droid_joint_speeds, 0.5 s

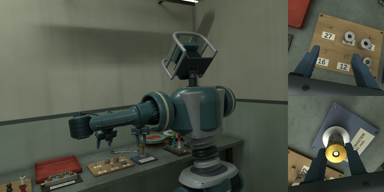R joints 67 0 -72 75 -117 100 118, 461 64 942, 0 0 -100, -75 -66 0, 34. L joints 49 86 -56 133 -123 65 54, 421 335 1009, 55 0 -84, 1 -100 0, 58. Torso joints 446. Base. Camera -720 740 1365, 85 -52 -7, -52 -85 -6

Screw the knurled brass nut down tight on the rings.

[-0.11, -0.04, 0.16, 0.00, -0.16, 0.11, 1.34, 0.78, 0.00, 0.00, 0.00, 0.00, 0.00, 0.00, 0.00, 0.47, 0.000, 0.000, 0.000, 0.000]
